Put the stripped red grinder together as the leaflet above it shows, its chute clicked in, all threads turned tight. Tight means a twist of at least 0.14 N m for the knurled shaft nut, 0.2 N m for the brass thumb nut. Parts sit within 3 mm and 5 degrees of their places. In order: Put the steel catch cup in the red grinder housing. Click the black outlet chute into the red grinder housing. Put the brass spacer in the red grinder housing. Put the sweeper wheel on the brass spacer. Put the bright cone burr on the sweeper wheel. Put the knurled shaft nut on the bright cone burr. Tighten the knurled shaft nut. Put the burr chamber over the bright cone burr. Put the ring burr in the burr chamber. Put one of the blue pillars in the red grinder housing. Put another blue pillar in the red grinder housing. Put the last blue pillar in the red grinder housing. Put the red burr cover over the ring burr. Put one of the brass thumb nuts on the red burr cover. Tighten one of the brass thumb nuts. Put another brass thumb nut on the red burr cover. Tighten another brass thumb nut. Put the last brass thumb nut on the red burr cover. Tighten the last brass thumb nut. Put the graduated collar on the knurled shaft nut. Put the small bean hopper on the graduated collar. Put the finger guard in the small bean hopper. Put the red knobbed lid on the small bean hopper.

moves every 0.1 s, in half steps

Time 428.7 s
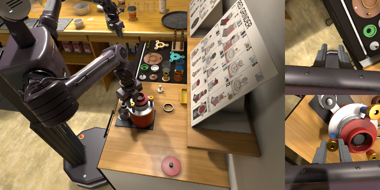C549 R473667379500600500579500561024e437580317 L448668534512599512572499431023e367588537

R498498501500610500500e507508501
R497498499500606500500
R497498499500580500500
R497498499500550500500
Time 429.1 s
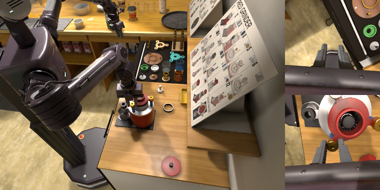C549 R474667379500600500600500491024e438583316 L448668534512599512572499431023e367588537

R497498499500538500500
R497498499500536500500e502498506
R497498499500536500500
R497498499500540500500
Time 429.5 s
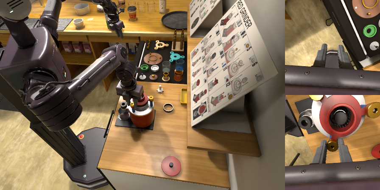C549 R474667379500600500593500464024e438583316 L448668534512599512572499431023e367588537

R497498499500566500500
R497498499500594500500e508506503
R497498499500606500500
R496498500500608500500
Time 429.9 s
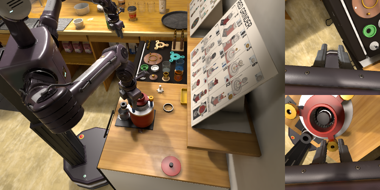C549 R474667379500600500553500416024e439585315 L448668534512599512572499431023e367588537

R496498500498610501500e505500507
R496498500498604501500e498484512
R496498501500578500500
R496498501500552500500
